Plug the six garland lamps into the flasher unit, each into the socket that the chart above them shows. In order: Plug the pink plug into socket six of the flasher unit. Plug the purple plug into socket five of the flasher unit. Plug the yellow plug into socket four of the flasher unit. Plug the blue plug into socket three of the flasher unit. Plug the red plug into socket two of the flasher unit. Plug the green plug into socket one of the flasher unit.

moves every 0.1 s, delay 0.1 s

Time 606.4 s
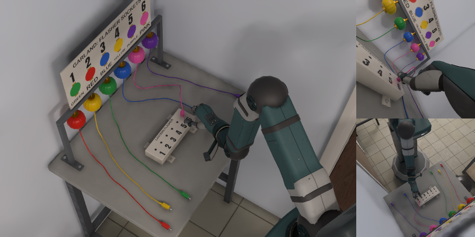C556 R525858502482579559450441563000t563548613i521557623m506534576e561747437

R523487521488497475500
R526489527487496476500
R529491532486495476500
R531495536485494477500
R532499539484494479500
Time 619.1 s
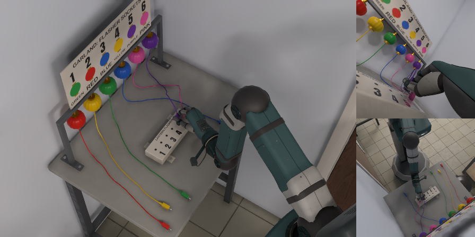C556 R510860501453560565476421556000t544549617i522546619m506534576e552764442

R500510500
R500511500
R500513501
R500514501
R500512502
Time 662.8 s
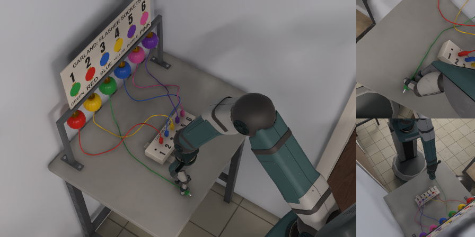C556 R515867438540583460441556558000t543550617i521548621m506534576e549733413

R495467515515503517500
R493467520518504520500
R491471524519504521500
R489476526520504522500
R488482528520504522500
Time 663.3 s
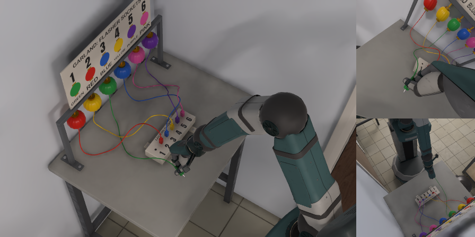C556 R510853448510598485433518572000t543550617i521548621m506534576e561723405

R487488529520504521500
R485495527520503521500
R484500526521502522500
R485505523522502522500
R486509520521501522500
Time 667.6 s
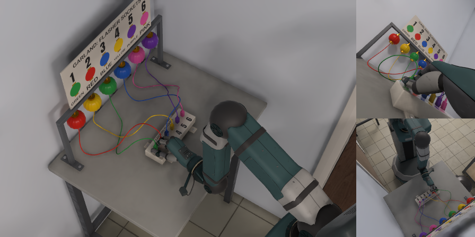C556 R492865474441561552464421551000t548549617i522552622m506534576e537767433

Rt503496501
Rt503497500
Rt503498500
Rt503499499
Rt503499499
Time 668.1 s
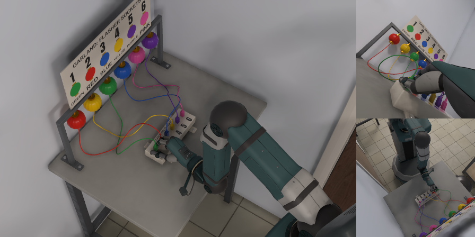C556 R492865474441561553464421551000t553544617i522552622m506534576e537767433

Rt503499499
Rt503500499
R501500499t512500495
R506500495t512501494
R512498490
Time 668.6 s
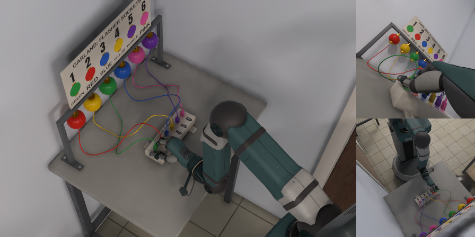C556 R492865474440561553464421551000t562544614i522552622m506534576e537767433

R520492482
R525485476499500499500t500500501
R523476477t496501502
R517467481499500499500t494501503
R511461487499500499500t494501502
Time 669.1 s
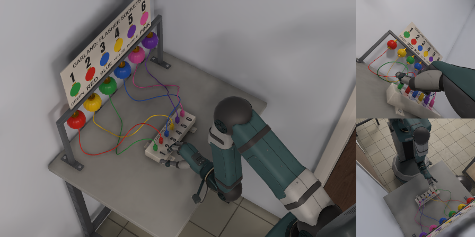C556 R503857463441562552464422552000t566545612i522552622m506534576e540761431

R508460490499500499500t496501502
R505466494499500499500t497501501
R503475496
R501487499
R500495500
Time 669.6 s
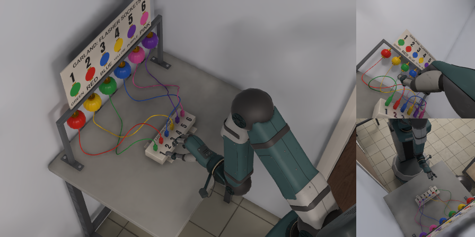C556 R506840459442564551462424553000t560546614i522552622m506534576e548741422

hold
R500500500
R499500499t490494505i499515503m500502518
R496499495499498499500t462473510i500526503m498539548
R492497490499497498500t464461510i499534503m498550545
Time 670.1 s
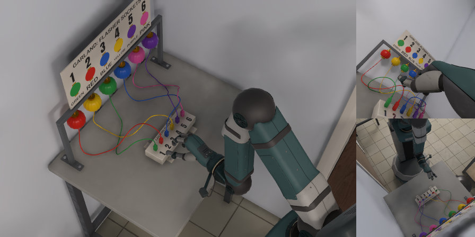C556 R505840459442565550461424553000t549539620i522564625m505538597e548739421

R489496486498496498500t470454505i500538501m499558530
R488496485498495498500t484464499i500531498m500545506
R490496487498496498500t491477497m500526501
R493497490499497499500i500507498m500513499
R495498494
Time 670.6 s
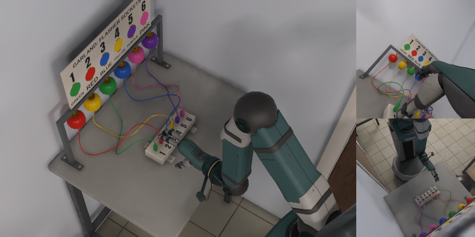C556 R501838452441568545456427552096t516491624i522605624m504604626e548736416

hold
hold
hold
hold
hold
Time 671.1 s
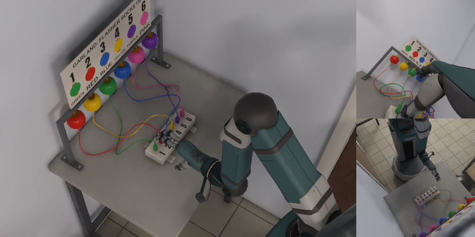C556 R500838451441568544455427552096t515488623i522606624m504606626e548735415

hold
hold
hold
hold
hold
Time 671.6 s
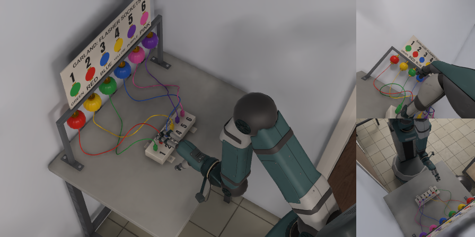C556 R500838451441568544455427552096t515488623i522606624m504606626e548735415

done
